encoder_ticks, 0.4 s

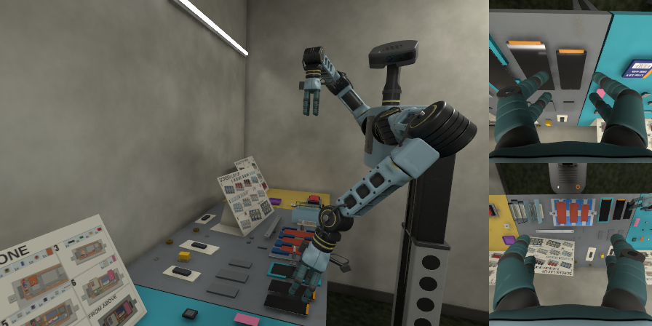R joints 139 10 -95 83 138 -99 -15, 348 30 573, 0 0 -100, 0 100 0, 112, tips 19 -66 131, 19 66 131, -19 66 131, -19 -66 131. L joints 64 100 -116 112 49 -23 -51, 318 468 76, 36 0 -93, 0 100 0, 61, tips 18 39 131, 19 -39 131, -19 -38 131, -19 39 131. Torso joints 831. Base. Camera 264 1170 521, 30 -94 -15, -95 -31 2
3634,2159,963,2995,3620,923,1878,112,19,-66,131,19,66,131,-19,66,131,-19,-66,131,2774,3181,731,3327,2609,1791,1466,61,18,39,131,19,-39,131,-19,-38,131,-19,39,131,831,0,0,2048

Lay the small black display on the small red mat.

3634,2158,963,2994,3620,922,1878,112,19,-66,131,19,66,131,-19,66,131,-19,-66,131,2775,3154,727,3302,2607,1794,1479,61,18,39,131,19,-38,131,-19,-38,131,-19,38,131,831,0,0,2048
